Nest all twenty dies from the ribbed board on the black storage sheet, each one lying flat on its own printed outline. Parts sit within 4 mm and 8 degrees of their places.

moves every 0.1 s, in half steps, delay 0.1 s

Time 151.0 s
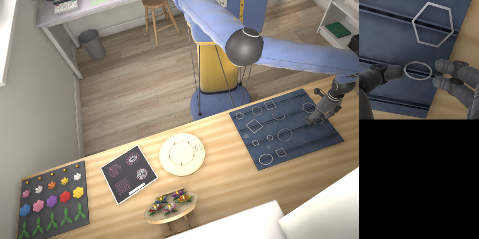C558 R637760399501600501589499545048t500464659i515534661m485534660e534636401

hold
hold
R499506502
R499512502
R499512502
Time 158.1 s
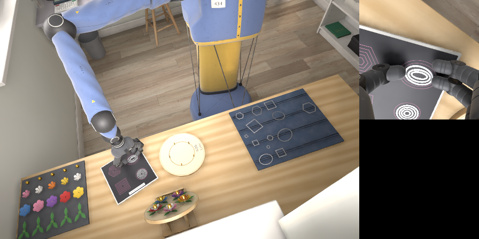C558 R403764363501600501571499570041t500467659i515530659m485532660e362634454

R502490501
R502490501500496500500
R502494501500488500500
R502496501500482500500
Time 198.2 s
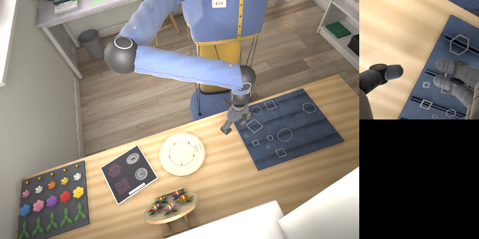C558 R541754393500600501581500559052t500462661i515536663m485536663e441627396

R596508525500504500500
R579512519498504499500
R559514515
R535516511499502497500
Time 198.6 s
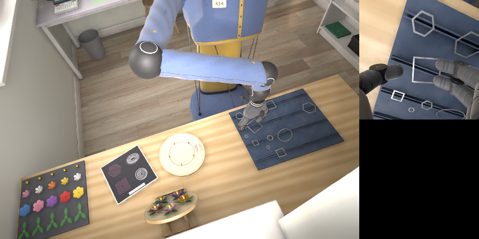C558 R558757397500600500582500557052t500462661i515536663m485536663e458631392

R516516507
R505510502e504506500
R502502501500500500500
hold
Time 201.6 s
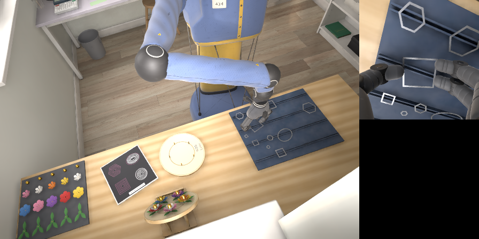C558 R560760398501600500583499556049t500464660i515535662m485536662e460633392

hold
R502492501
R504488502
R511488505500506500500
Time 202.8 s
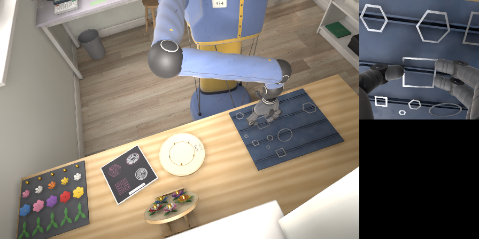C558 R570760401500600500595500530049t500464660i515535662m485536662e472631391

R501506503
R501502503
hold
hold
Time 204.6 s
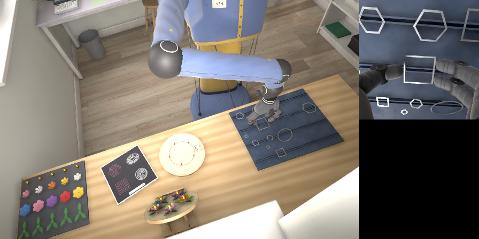C558 R570759401500600500596500529050t500463661i515536662m485536662e471630391

R469476467500494500500i500489499m500489499
R448480449501484498500t500507500i500495500m500495500
R435492439503474499500t500504500i500495500m500495500e432484510
R435504439503468497500t500502500i500495500m500495500e439490510
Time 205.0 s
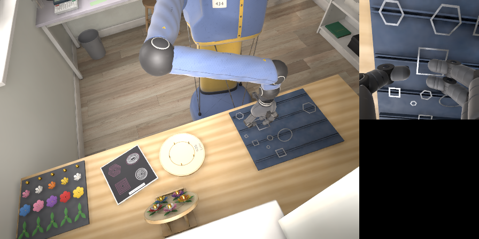C558 R561754392501600500593499536024t500476658i515522660m485522660e459626393

R450514450501470498500t500501500m500496500
R462522462501478498500t500503500
R482524481500488500500t500499500
R494518493t500502499i500498499m500498499
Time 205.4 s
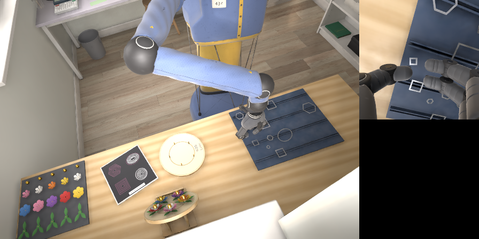C558 R551758383502600502585497552018t500478659i515518660m485518660e452626394

Rt500500499i500499500m500499500
R501502503t500503499i500498499m500498499
Rt500502501i500501501m500501501
Rt500501501i500501500
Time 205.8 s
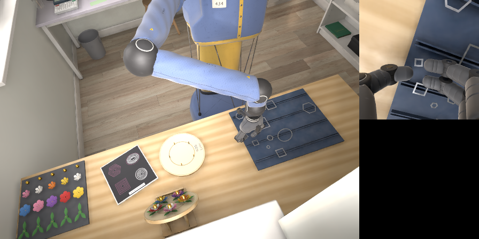C558 R550761382502600502584498554014t500480658i515517660m485517660e452628394

R501500503
R501506503i500501500
R501512503
R501514503
R501512503
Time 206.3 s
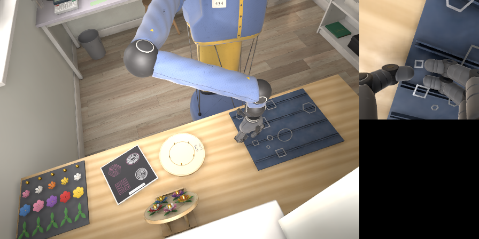C558 R550763382502600502584498554015t500480658i515518660m485518660e452630393

R502508501
R502504501
R502502501
hold
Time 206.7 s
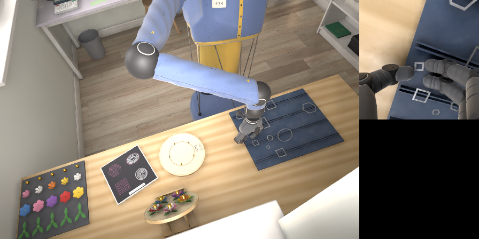C558 R550765382502600502584498554015t500480658i515518660m485518660e452631393

hold
Rt500505500i500495500m500495500
hold
Ri500495500m500495500
Rt500499500i500499500m500495500
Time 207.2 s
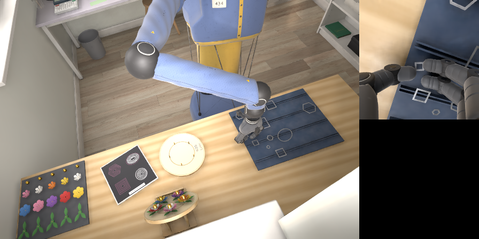C558 R550765382502600502584498554008t500484658i515515661m485513660e452631393

Rm500495500
Rm500495500
R501500503t500501500m500501500
Rt500502500i500498499m500500499
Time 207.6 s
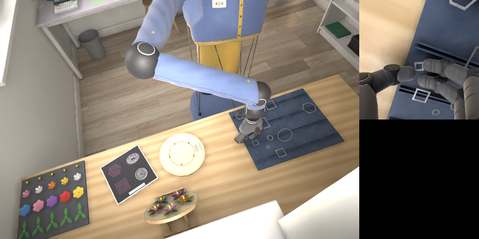C558 R550765382502600502584498554006t500483658i515515660m485509660e452631393

hold
Ri500497499
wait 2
R501496503
R501486503
R502480501
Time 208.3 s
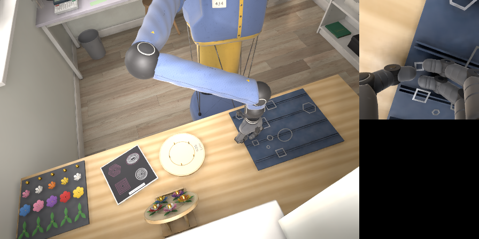C558 R550764382502600502584498554006t500484658i515515660m485509659e452630393

R502480501
R501486503
hold
hold
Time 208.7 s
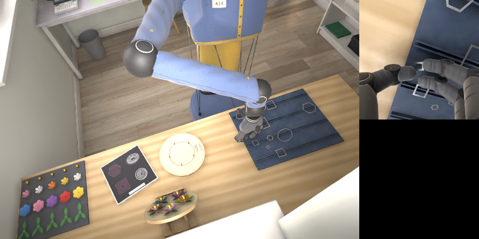C558 R550761382502600502584498554006t500484659i515515660m485509659e451629394

hold
R494486499
R483476495e480482506
R454472484e455476513
R426476474500502500500e430480519
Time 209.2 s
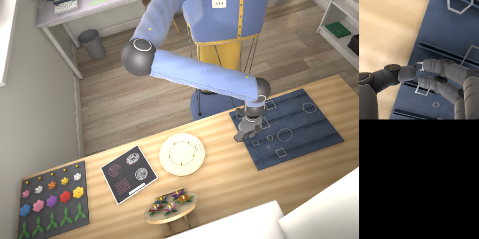C558 R547758381502600502584498554006t500484659i515515660m485509659e447625395

R406482465
R399488462500502500500
R395490460e415494530
R395490460e416492533
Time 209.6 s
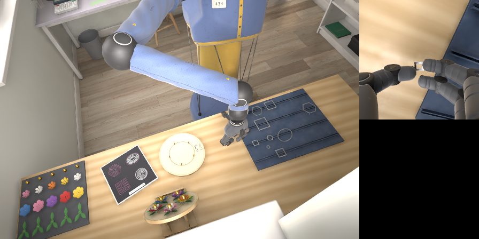C558 R530755374502600501585497553006t500484659i515515660m485509659e433624399

R398492464500502500500e426492533
R396492463
R394492462499502502500
R397494461499502502500
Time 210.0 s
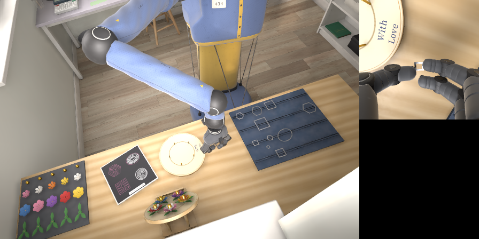C558 R507754366503600502585497552006t500484659i515515660m485509659e416621407

R397498461e442500533
R396498463499502502500e446498533
R395496460499502502500e449502532
R394496462e454506530
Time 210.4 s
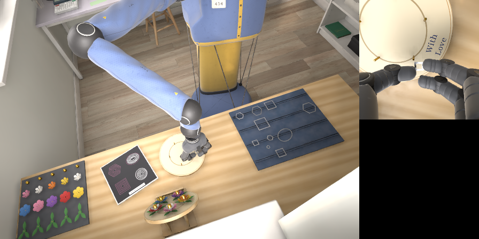C558 R481754356502600501586497551006t500484659i515515660m485509659e400621417

R397496461499502502500e459504528
R395496460e462506527
R396498463499502502500e465506526
R394498462e463522525
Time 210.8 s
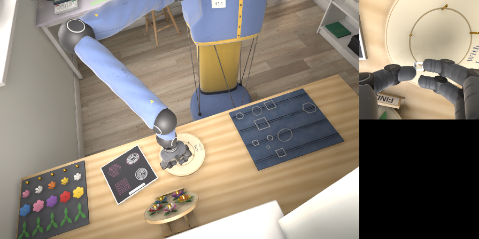C558 R458754348502600501587497550006t500484659i515515660m485509659e391622423

R397498461500502500500e467534520
R392500461
R395502460499502502500
R396504463
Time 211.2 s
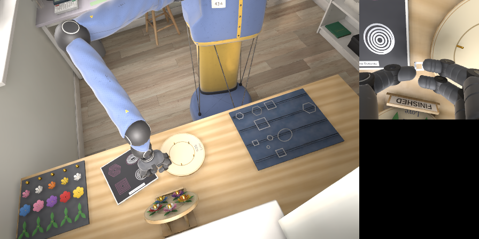C558 R435754339503600502587496549006t500484659i515515660m485509659e385626428

R396504463499502502500
R398504464e502512496
R402506464497502503500
R412508466497502501500e504536491
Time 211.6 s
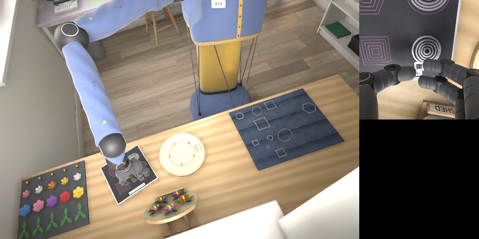C558 R415756332503600502588496548006t500484659i515515660m485509659e384628428

R426514474499502502500e504542491
R445520482499502502500
R472520490t500503498
R488518497
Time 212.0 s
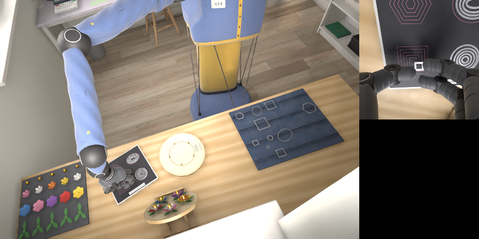C558 R399759326503600502588496547006t500484659i515515660m485509659e384633427

R500508500
hold
hold
hold
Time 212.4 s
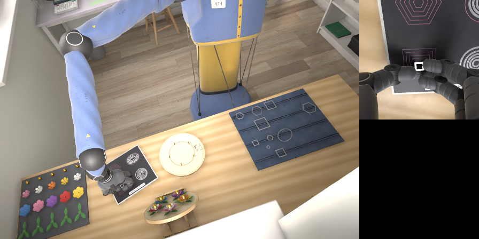C558 R397762325502600501588497546006t500484658i515515661m485509659e385635427

hold
hold
hold
R504494502
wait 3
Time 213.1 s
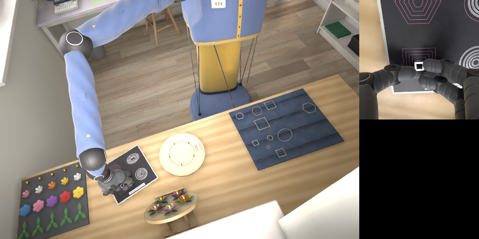C558 R397762325502600501589497546006t500484658i515515661m485509659e385635427

R500504504500502500500
R500510504500504500500
hold
hold
hold
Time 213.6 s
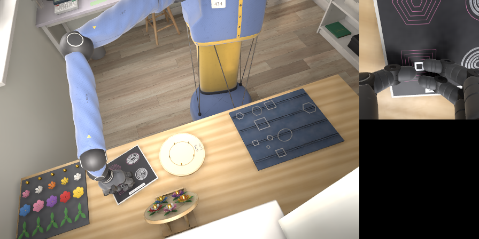C558 R397764325502600502589497545006t500484658i515515661m485509659e385636427

hold
Rt500501499i500498499
R501498503t500501500i500499500
Rt500499500i500501500m500501500
Rt500498500i500502500m500503500
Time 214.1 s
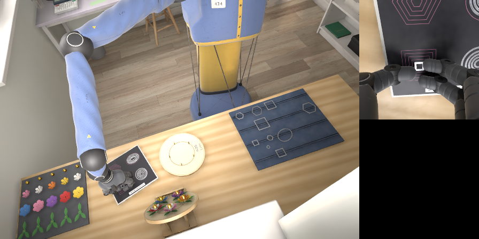C558 R397764325502600501589497545006t500484658i515515661m485509659e385636427

Rt500496500i500504500m500504500
Rt500497500m500507500
hold
hold
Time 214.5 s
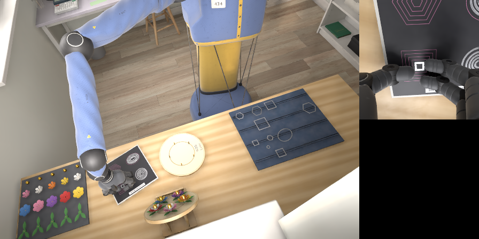C558 R397764325502600501589497545013t500481658i515518661m485515659e385636427

hold
hold
R504494502
R504488502
R501482503
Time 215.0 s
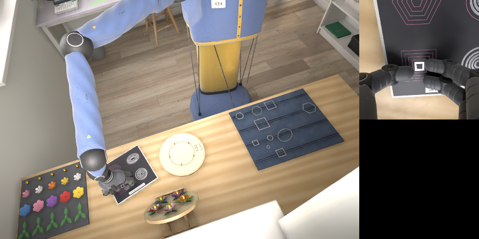C558 R397764325502600501589497545015t500480658i515519661m485517659e385636427

Rm500501501
Ri500499499
hold
hold
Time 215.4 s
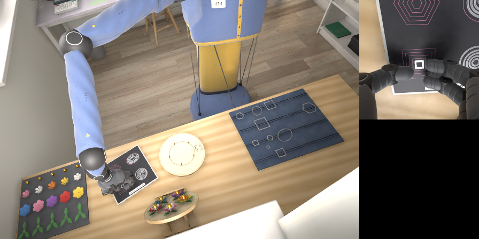C558 R397762325502600501589497545015t500480658i515518660m485518660e384635427

R511484505t500496500i500504500m500505500
R523474508t500495500i500505500m500506500
R547468517i500505500
R572470525
R592474530500502500500e503488499
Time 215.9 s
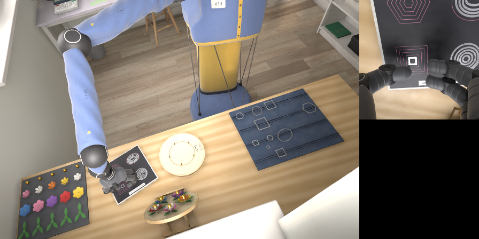C558 R402759327502600501589497545024t500476658i515522660m485523660e383633428

R601482534500504500500e510490491
R607488536500504500500
R605490535500504500500
R605490535
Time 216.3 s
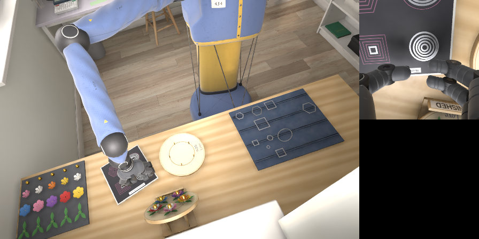C558 R425755334502600500590498543026t500475658i515524660m485524660e384630428

R605490533503504499500e525500478
R607492534e528500475
R607494534500502500500e528504475
R605496535500504500500e528506475
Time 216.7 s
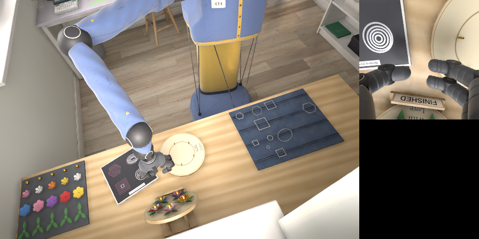C558 R447754341501600501591498540026t500475658i515524660m485524660e389630424

R607496536e534506471
R605496535501502498500e540504469
R607498536501504498500
R605496533
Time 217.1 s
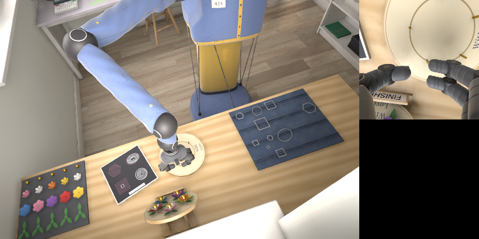C558 R470754348501600500592499538026t500475658i515524660m485524660e397630418

R607496534500504500500
R605496535e555502465
R605498535500502500500
R605498535501504498500
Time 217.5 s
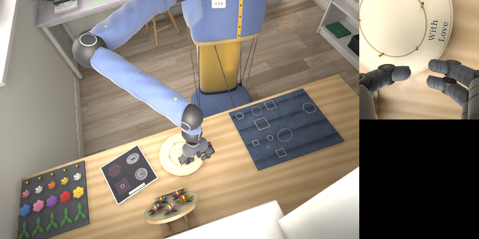C558 R492754355501600500593499536026t500475658i515524660m485524660e408630410

R603500534
R605502535500504500500e568510464
R607502534e577498464
R609500535500502500500e587478466
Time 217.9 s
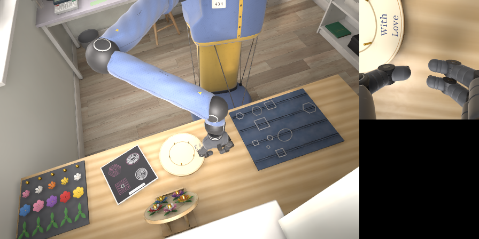C558 R514754361501600500594499533026t500475658i515524660m485524660e423631402

R607502536500504500500e585482470
R605500533e582496473
R603504534501504498500e581514475
R597504532e575516478
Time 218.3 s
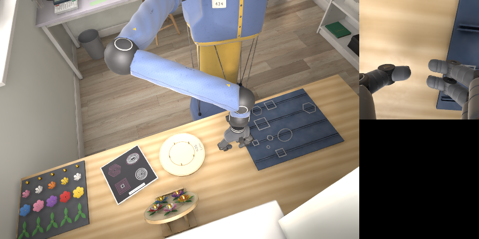C558 R534755367501600500595499531026t500475658i515524660m485524660e438628397

R587506530500502500500e572518481
R574506526500502500500e561518485
R557508519e546518490
R536514514e531514494
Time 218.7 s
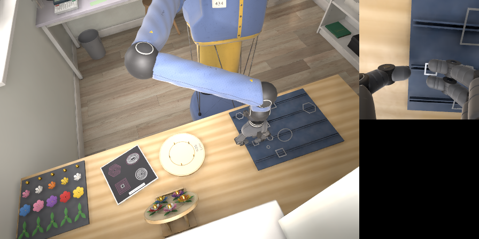C558 R553757373501600501596499529026t500475658i515524660m485524660e453631393

R518514508e517516496
R507508503
R501500503498502499500
hold
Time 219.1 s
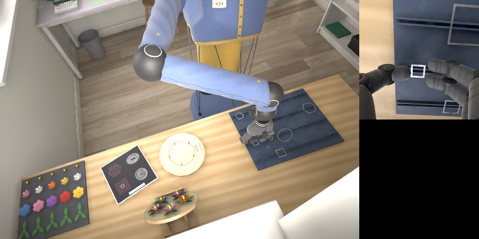C558 R558760375501600501596498529026t500475658i515524660m485524660e458633392

R501496503500500500500
hold
hold
R502498501
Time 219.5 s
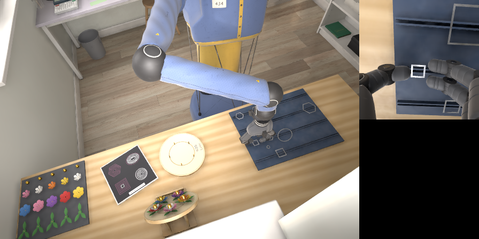C558 R558760375502600501596498528026t500475658i515524660m485524660e458633392

hold
hold
R501500503
hold
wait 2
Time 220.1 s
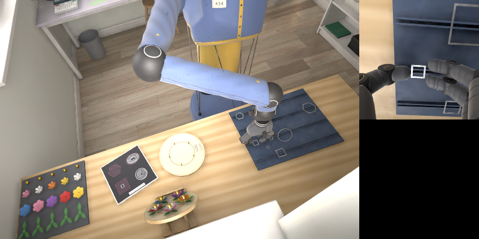C558 R558760375502600501596498528026t500475658i515524660m485524660e458634392

R501504503
R501510503
R502512501
R500510500
hold
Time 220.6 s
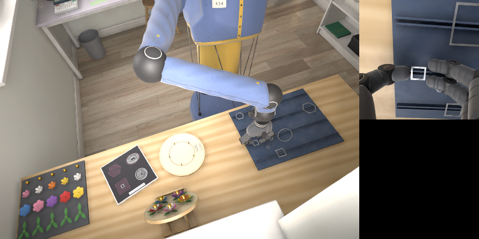C558 R558762375501600501596498528026t500475658i515524660m485524660e458635392

R501500503
Rt500500501
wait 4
Rt500503500i500497500m500497500
Rt500505500i500495500m500495500
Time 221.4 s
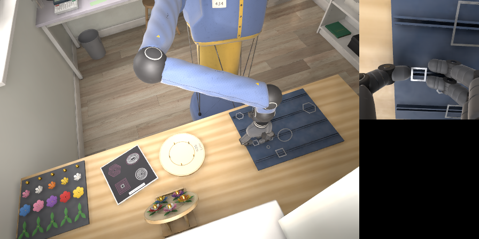C558 R558763375501600501596498528025t500476658i515523660m485523660e458635392

Ri500495500
Rt500503500i500496500m500496500
Rt500499500i500500499m500499500
Rt500500499m500499499
Rt500501499i500499500m500498499
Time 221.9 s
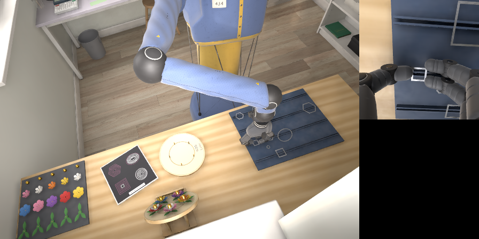C558 R558763375501600501596498528019t500478658i515519659m485520660e458636392

Ri500499500
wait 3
R502490501
R502482501
R501484503
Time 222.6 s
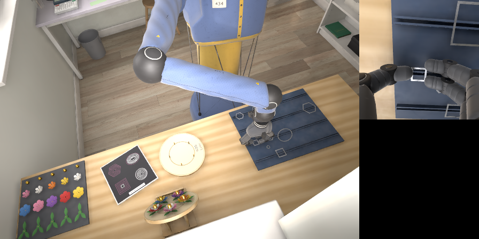C558 R558762374502600501596498528018t500478658i515518659m485520660e458635392

R501492503
hold
hold
R494488499
R482478496
